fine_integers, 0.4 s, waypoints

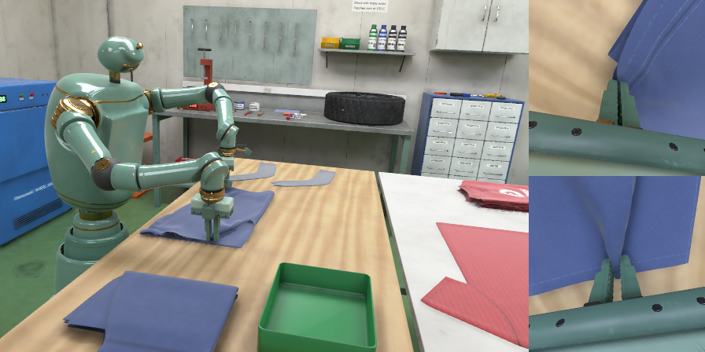R 614 -362 20, -1 10 -99, 100 1 -1, 11. L 528 68 35, 1 0 -100, 35 -94 0, 2. Base. Camera 951 -1411 525, -17 94 -28, 98 20 5
61443,-36151,1981,-21600,-21706,-1057,1073,52820,6817,3462,30889,5638,115,213,0,0,0

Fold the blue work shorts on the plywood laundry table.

61983,-36153,3125,-21843,-21801,-1428,549,53169,7008,4457,30180,5005,236,0,-8,6,0
